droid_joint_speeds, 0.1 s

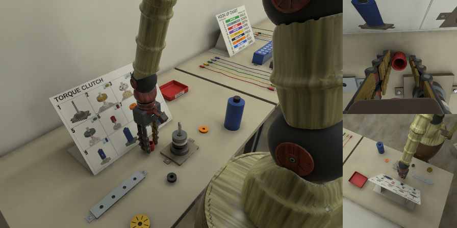R joints 9 18 41 98 0 22 -9, 509 -70 32, 0 0 -100, 0 -100 0, 39. Torso joints 257. Base. Camera 31 339 638, 53 -60 -60, -76 -65 -2

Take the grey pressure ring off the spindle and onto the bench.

[0.00, -0.16, -0.07, 0.09, 0.00, 0.15, 0.00, 0.71, 0.000, 0.000, 0.000, 0.00]
